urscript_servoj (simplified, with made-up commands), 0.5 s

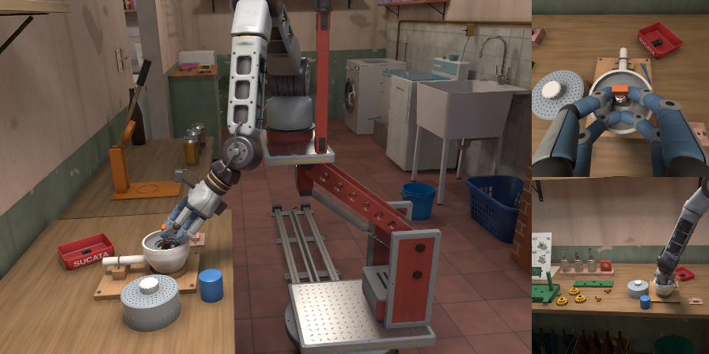R joints -71 51 108 -89 39 -122, 551 514 109, 68 6 -73, 7 -100 -1, 15, tips 19 -15 146, 18 16 146, -18 5 141, -18 -5 141. Torso joints 529. Camera 391 1418 577, -6 -93 -35, -100 8 -3
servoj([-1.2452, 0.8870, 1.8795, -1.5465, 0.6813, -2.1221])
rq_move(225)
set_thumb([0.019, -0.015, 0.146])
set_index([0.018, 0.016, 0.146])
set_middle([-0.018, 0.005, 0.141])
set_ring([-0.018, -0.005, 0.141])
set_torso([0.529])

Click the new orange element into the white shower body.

servoj([-1.2472, 0.8774, 1.8885, -1.5410, 0.6827, -2.1248])
rq_move(255)
set_thumb([0.019, 0.012, 0.131])
set_index([0.018, -0.023, 0.124])
set_middle([-0.018, -0.020, 0.126])
set_ring([-0.018, 0.020, 0.125])
